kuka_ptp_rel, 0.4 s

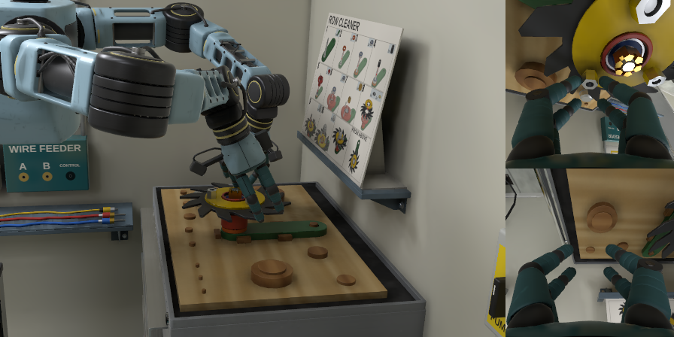R joints 91 63 -101 132 59 -74 -16, 450 -199 178, 42 0 -91, 0 100 0, 42, tips 19 -29 131, 19 29 131, -19 28 131, -19 -29 131. L joints 95 12 -112 79 100 -92 92, 457 93 134, -18 34 -92, -88 -47 0, 22, tips 18 19 131, 19 -19 131, -19 -20 131, -19 19 131. Torso joints 900. Base. Camera 217 -1198 563, 19 93 -30, 98 -19 4

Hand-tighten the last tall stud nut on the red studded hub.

R: PTP_REL {A1 0.12, A2 0.08, A3 0.09, A4 0.10, A5 0.17, A6 -0.10, A7 -0.06}
R: GRIP(41.3)
L: PTP_REL {A1 -2.13, A2 6.41, A3 3.06, A4 -1.70, A5 10.79, A6 5.08, A7 38.52}
L: GRIP(21.9)
SET_torso({t1 -1.1})
